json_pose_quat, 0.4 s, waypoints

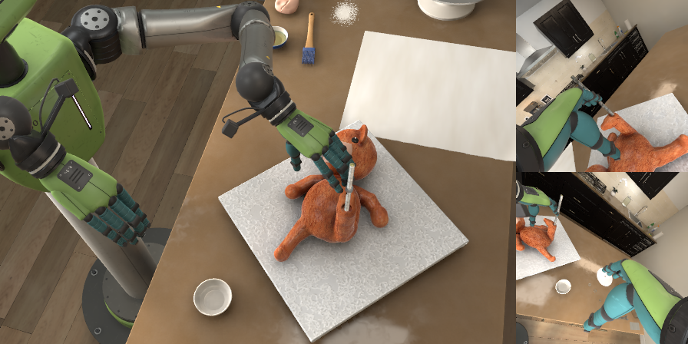R 443 -127 422, 0 0 -100, 100 8 0, 96, tips 15 -12 123, 21 106 124, 4 106 125, -13 107 122, -28 104 102. L 647 184 262, 34 -5 -94, -93 15 -34, 96, tips 15 12 123, 20 -103 125, 1 -103 125, -12 -107 121, -28 -104 102. Camera 916 -315 1183, -35 41 -84, 83 55 -8
{"right": {"position": [0.443, -0.127, 0.422], "rotation": [0.000, 0.677, 0.736, 0.000], "gripper": 0.096, "thumb": [0.015, -0.012, 0.123], "index": [0.021, 0.106, 0.124], "middle": [0.004, 0.106, 0.125], "ring": [-0.013, 0.107, 0.122], "little": [-0.028, 0.104, 0.102]}, "left": {"position": [0.647, 0.184, 0.262], "rotation": [0.113, -0.640, 0.748, -0.131], "gripper": 0.096, "thumb": [0.015, 0.012, 0.123], "index": [0.020, -0.103, 0.125], "middle": [0.001, -0.103, 0.125], "ring": [-0.012, -0.107, 0.121], "little": [-0.028, -0.104, 0.102]}}

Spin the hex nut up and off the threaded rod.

{"right": {"position": [0.444, -0.128, 0.421], "rotation": [0.000, 0.678, 0.735, 0.000]}, "left": {"position": [0.639, 0.190, 0.262], "rotation": [0.108, -0.641, 0.749, -0.131], "index": [0.021, -0.105, 0.124], "middle": [0.004, -0.107, 0.125], "ring": [-0.013, -0.107, 0.122]}}
